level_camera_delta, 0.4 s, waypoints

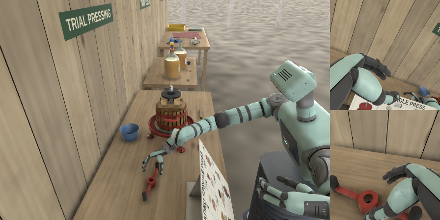R -72 754 765, -17 77 -62, -97 0 26, 70, tips 13 -1 105, 20 81 106, 5 82 106. L 235 385 352, -24 31 92, 97 0 25, 34, tips 13 -15 105, 20 -62 105, 6 -63 105. Base. Camera 816, -1 48 87, 100 2 0

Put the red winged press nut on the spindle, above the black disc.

R493532477500500501489t500507500i500495500m500494500 L500500500t500500500i500500500m500500500 B500500500
